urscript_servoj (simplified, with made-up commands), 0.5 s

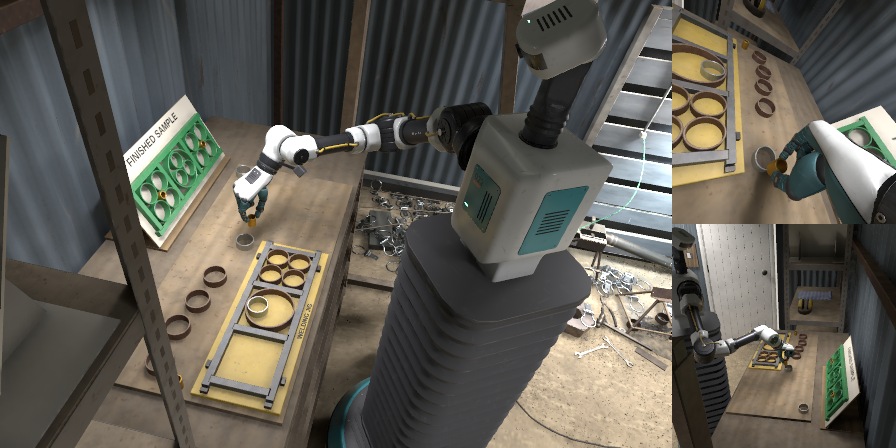R joints -4 58 108 64 -57 -10, 441 -414 101, 4 1 -100, 92 40 4, 8, tips 15 31 124, 15 63 125, 6 44 63, -10 41 56, -21 41 52. Torso joints 442. Base. Camera 606 568 959, -29 -69 -66, -94 32 9
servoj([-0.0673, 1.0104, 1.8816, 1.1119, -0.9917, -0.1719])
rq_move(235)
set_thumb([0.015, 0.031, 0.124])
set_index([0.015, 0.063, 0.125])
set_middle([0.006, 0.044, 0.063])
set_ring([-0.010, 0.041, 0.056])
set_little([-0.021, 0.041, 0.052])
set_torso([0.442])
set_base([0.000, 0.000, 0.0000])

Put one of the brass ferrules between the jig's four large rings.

servoj([-0.0160, 0.8392, 2.0527, 1.2457, -1.2829, -0.5486])
rq_move(255)
set_thumb([0.016, 0.045, 0.120])
set_index([0.018, 0.048, 0.120])
set_middle([0.006, 0.045, 0.063])
set_ring([-0.010, 0.043, 0.056])
set_little([-0.021, 0.040, 0.052])
set_base([0.000, 0.000, -0.0001])
